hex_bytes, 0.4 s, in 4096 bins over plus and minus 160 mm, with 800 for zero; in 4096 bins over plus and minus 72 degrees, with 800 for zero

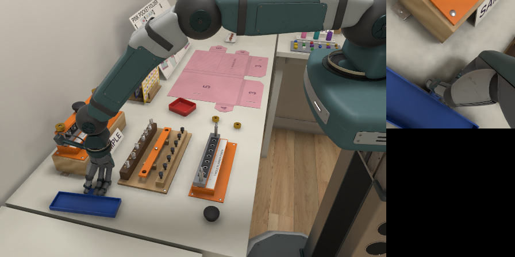R -265 676 590, -14 80 -58, 19 60 78, 0, tips 48 48 117, 20 45 120, 5 43 114. Base. Camera 1486, 0 60 80, 100 0 0

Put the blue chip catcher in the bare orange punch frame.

7FD7AC78B800800800FFF7EF7FA811800800800800800800800800800
